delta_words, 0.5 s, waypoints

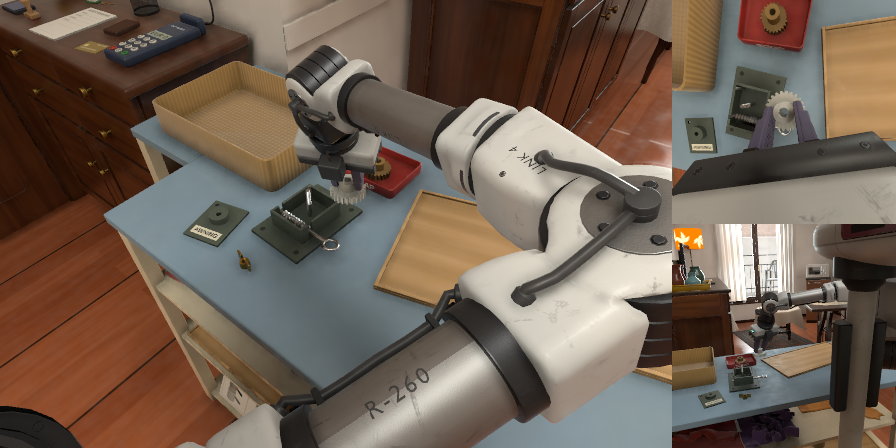R -4 448 561, 11 92 38, 95 1 -30, 27. Base. Camera 576, -3 70 72, 100 5 0

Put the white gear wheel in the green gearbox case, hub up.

R left 67 down 15 away 42 tipaway 1 ccw 8 close 26 B500500500
